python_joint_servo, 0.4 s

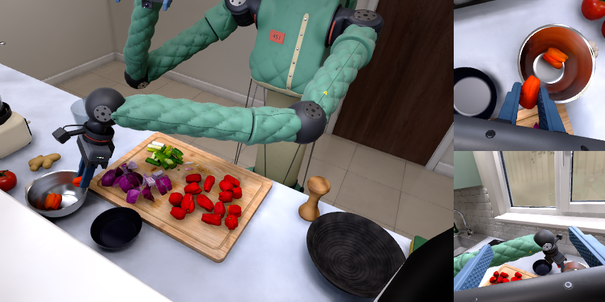R joints 42 38 -4 136 -129 72 15, 686 -247 470, 86 51 -7, 51 -85 10, 110. L joints 77 2 -70 60 -121 77 24, 1009 -195 117, 36 -21 -91, -49 -87 0, 24. Torso joints 711. Camera 1350 366 695, -70 -34 -63, -49 87 8
right.servo_j([0.734, 0.661, -0.065, 2.380, -2.246, 1.252, 0.259])
right.gripper.move(0.110)
left.servo_j([1.350, 0.042, -1.226, 1.050, -2.114, 1.339, 0.427])
left.gripper.move(0.024)
torso.move(0.711)

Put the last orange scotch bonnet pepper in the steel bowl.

right.servo_j([0.737, 0.660, -0.069, 2.380, -2.248, 1.254, 0.260])
left.servo_j([1.363, -0.065, -1.242, 0.909, -2.124, 1.292, 0.411])
left.gripper.move(0.020)
